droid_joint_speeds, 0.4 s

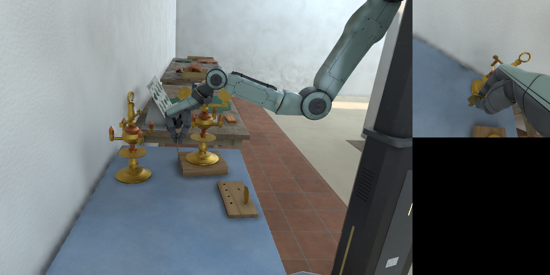R joints -68 17 90 -4 -69 4, 309 581 217, 3 2 -100, 44 90 3, 0, tips 19 45 148, 23 60 150, 8 54 76, -13 51 67. Torso joints 819. Base. Camera -674 830 602, 88 -33 -35, -33 -94 5

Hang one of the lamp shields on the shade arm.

[-0.05, 0.60, -0.62, -0.13, -0.01, 0.17, 1.00, 0.000, 0.000, 0.000, 0.000, 0.000, 0.000, 0.000, 0.000, 0.000, 0.000, 0.000, 0.000, 0.000, 0.000, 0.000, 0.000]
